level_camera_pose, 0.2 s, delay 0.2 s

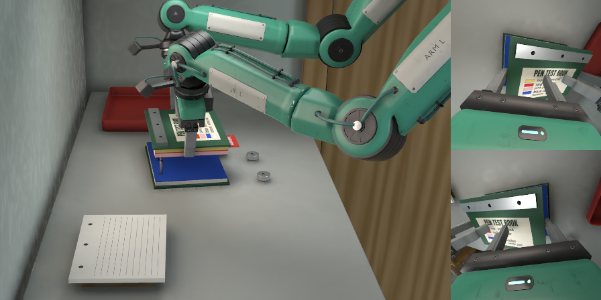R -89 569 1558, 6 93 -36, -17 36 92, 78. L -64 570 1414, -7 93 36, -17 -36 92, 78. Base. Camera 668, 1 39 92, 100 -3 0
R478642639506593464483536592078 L484642604493593536483464592078 B500500500

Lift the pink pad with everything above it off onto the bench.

R481642628507592462483539590075 L487642596493592539483461590075
